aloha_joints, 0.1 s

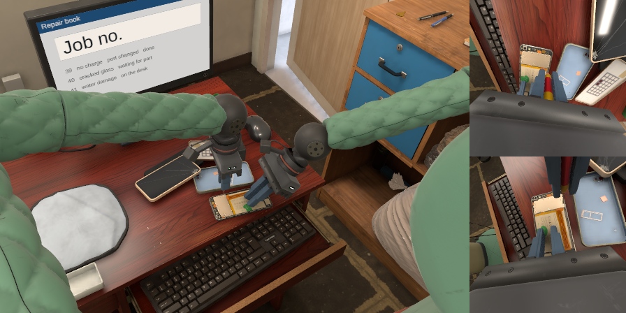R joints 80 64 -112 121 89 -26 -30, 608 -194 21, 15 66 -74, 97 -22 0, 13. L joints 91 12 -112 101 87 -69 -16, 660 -146 59, 0 0 -100, 97 -26 0, 13. Torso joints 658. Base. Camera 95 211 824, 58 -40 -71, -53 -85 4
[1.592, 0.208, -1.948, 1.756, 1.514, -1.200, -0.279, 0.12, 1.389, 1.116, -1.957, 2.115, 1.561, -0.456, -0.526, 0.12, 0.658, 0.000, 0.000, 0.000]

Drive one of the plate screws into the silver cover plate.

[1.585, 0.211, -1.938, 1.755, 1.511, -1.209, 0.216, 0.00, 1.387, 1.111, -1.961, 2.112, 1.553, -0.459, -0.519, 0.12, 0.657, 0.000, 0.000, 0.000]
